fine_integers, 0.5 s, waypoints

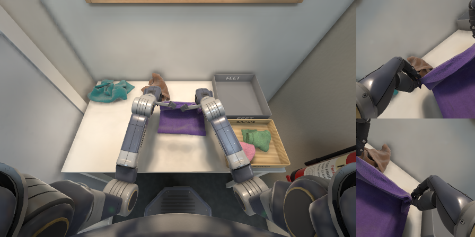R 568 -103 916, 29 2 -96, 96 4 29, 3, tips 15 36 125, 21 54 126, 5 55 125, -13 47 121, -27 49 110. L 576 99 923, 28 -2 -96, -96 5 -29, 0, tips 15 -36 125, 22 -52 126, 4 -51 126, -13 -47 122, -27 -49 110. Base. Head 0 58. Camera 102 0 1507, 53 0 -85, 0 -100 0
56802,-10268,91648,20188,21163,3202,314,1476,3635,12485,2123,5369,12650,454,5528,12496,-1284,4698,12148,-2707,4934,10968,57574,9904,92333,-20099,21285,-3111,4,1500,-3647,12476,2244,-5163,12598,408,-5139,12576,-1287,-4727,12193,-2716,-4903,10955,0,0,0,-12,10122

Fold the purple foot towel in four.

53802,-10264,89648,20433,21442,2722,0,1694,5615,11762,1985,4004,12121,465,5149,12317,-1284,4691,12148,-2720,5008,10960,54574,9908,89833,-20383,21557,-2676,0,1722,-5621,11736,1983,-3766,12004,471,-4589,12231,-1287,-4721,12193,-2753,-4947,10953,-82,-10,3,18,10098
